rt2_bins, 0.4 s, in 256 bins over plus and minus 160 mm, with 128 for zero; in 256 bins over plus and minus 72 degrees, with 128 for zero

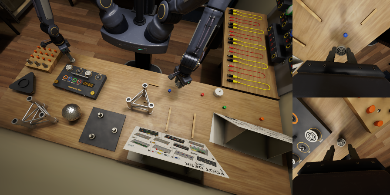R 300 -426 63, 0 0 -100, -63 -78 0, 45. L 350 352 114, 0 0 -100, -79 -62 0, 34. Base. Camera 811 242 858, -39 -7 -92, -25 97 3

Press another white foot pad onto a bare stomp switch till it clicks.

0 128 128 128 128 128 128 152 136 44 131 128 127 129 255 128 128 128
